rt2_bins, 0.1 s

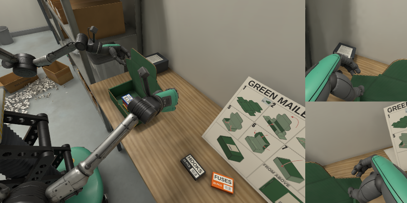R 611 -206 968, 26 76 -60, 94 -34 -1, 30, tips 15 24 124, 24 69 126, 6 69 126, -10 40 66, -22 39 60. L 588 89 965, 38 -71 -60, -88 -48 0, 30, tips 15 -24 124, 23 -69 125, 6 -69 125, -10 -40 66, -22 -39 60. Base. Camera 338 -581 1394, 36 60 -72, 86 -51 1

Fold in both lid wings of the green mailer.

0 128 128 128 128 128 128 178 128 129 128 128 126 128 128 127 128 128 128 128 128 128 128 128 128 128 128 128 128 178 128 127 128 128 129 128 128 129 128 128 128 128 128 128 128 128 128 128
